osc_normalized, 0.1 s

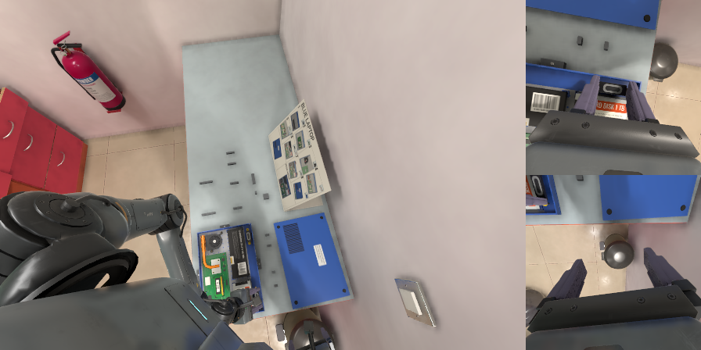R 114 -223 160, 12 4 -99, 87 -49 9, 94. L 82 -36 51, 39 -32 -87, -64 -77 0, 45. Base. Head 41 69. Camera 202 36 955, 27 24 -93, 65 -76 0

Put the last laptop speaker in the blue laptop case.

[0.000, 0.000, 0.000, 0.000, 0.000, 0.000, -1.00, 0.000, 0.000, 0.000, 0.000, 0.000, 0.000, 0.25, 0.000, 0.000, 0.000, 0.000, 0.000]
